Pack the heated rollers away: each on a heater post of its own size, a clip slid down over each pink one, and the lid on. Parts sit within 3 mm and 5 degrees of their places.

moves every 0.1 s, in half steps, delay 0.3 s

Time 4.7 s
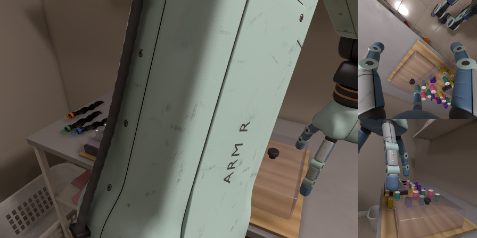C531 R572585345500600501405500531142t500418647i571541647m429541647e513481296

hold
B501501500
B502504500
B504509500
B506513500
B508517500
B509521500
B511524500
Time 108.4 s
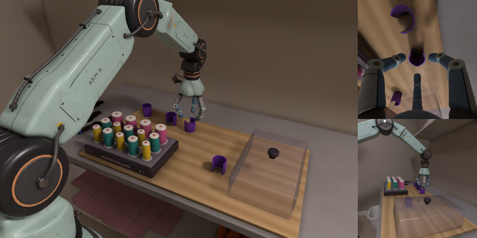C531 R509622465500600500597500523056t500464647i531518647m468518647e473522396

R500528500t500504500i497499500m504498500
R500520500t500505499i494497498m506497498
R500512500t500504501i497498501m503498501
R500506500t500500501i500499500m500500501
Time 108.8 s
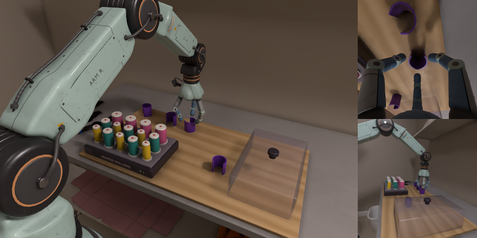C531 R509627464500600500597500524052t500465647i529517647m470517647e473523397

R500504500t500504499i495497499m505497499
Rt500511496i487493495m513493495
Rt500515495i483490493m518490493
Rm516491493
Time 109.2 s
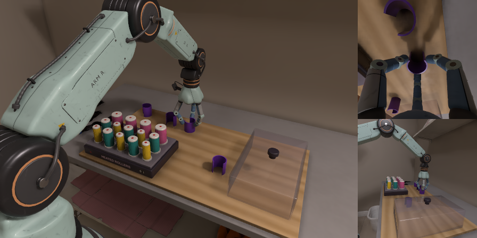C531 R509630464500600500597500524043t500470647i525514646m474515647e474525398

Rt500512496
R498496499t500510496i487492494m513492494
R494480498500496500500t500509497i488493495m512492495
R484462497500490500500i488494496m511493496
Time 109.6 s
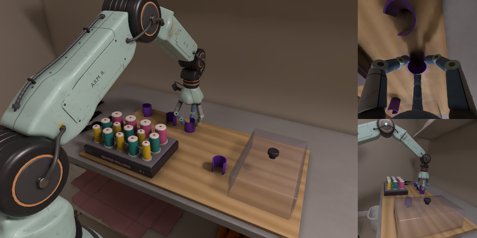C531 R509630464500600500597500524038t500472646i523513646m477514646e474525398

R461444492500468500500t500509497
R435432487500444500500i489494496
R417436483500428500500t500508497m511494496
R412448482500422500500i490494496m510494496
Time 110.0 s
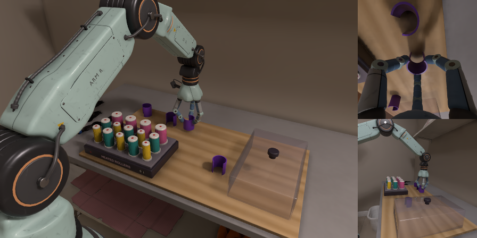C531 R508626464500600500596500527038t500472646i523513646m477514646e472522397

R410458481499418502500t500507497i491494496
R410462479498418501500t500507498
R413468482498420499500
R413470482499420502500t500509497i489494495m511493495
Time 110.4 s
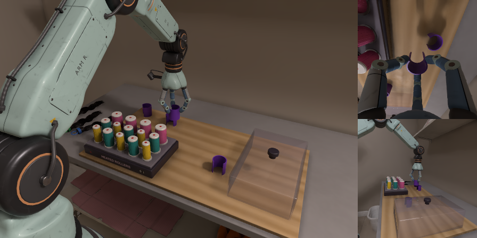C531 R491613461500600501572499570038t500472646i523513646m476514646e462508390

R412472482499422502500
R408472480498422501500i489494496m511494496
R402474479498422499500
R404480479500428500500
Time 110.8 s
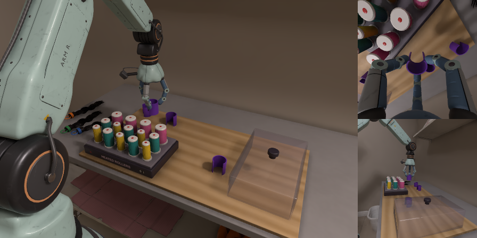C531 R471605456500600501516499599038t500471646i523513646m476513646e452498383

R421492484499446502500
R445502489498466501500
R468510495499484502500
R484512497499496502500
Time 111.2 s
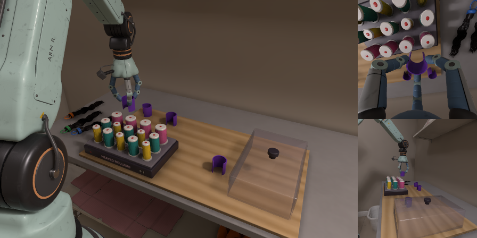C531 R450600451500600501459499591038t500472646i523513646m476514646e444492377

R496508499
hold
hold
hold
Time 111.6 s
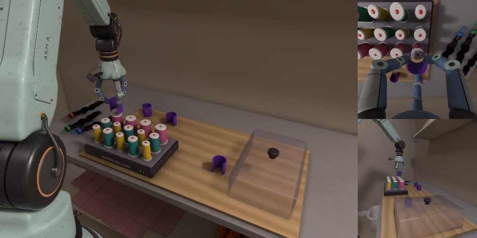C531 R442601450500600501445499584038t500472646i523513646m476514646e441491377

R500508500500502500500
R499514502500504500500
R499518502
R499520502
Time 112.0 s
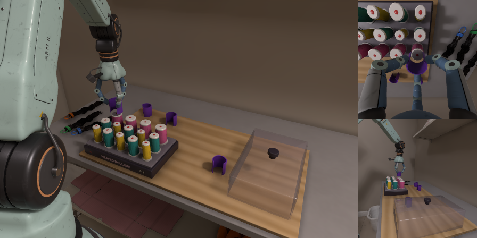C531 R442602450499600501445499584038t500472646i523513646m476514646e441492377

R500532500
R500546500
R500552500
R500552500t500507498i492495497m508495497
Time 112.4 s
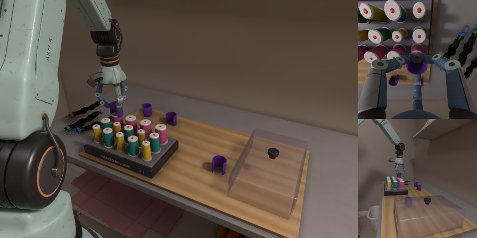C531 R442606450499600500447499585038t500472646i523513646m476514646e441493379

R500538500t500502499i497498499m503498499
R500522500t500499500i501501500m499501500
Rt500497500i503502500m497502500
hold
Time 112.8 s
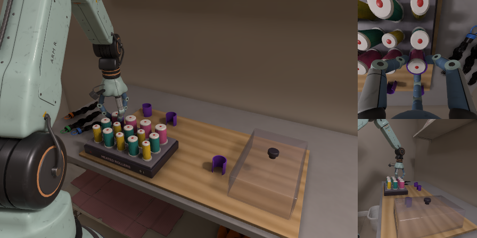C531 R442617450499600500447500585039t500472646i523513646m476514646e441497384

Rt500498500
Ri502501500m498501500
hold
hold
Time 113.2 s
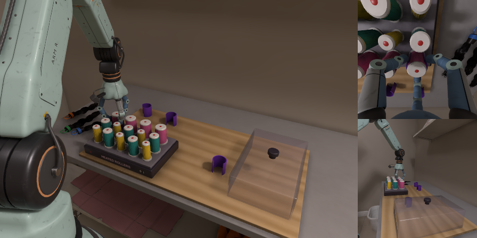C531 R442619450499600500447499585045t500468646i526515646m474515646e441498386

R500476500500502500500i501501500
R501456502500506500500t500499500
R508450515500514500500
R515460532500524500500t500498500i502501500m498501500
R528488559500534500500
R540514583500544500500t500497500i503502500m497502500
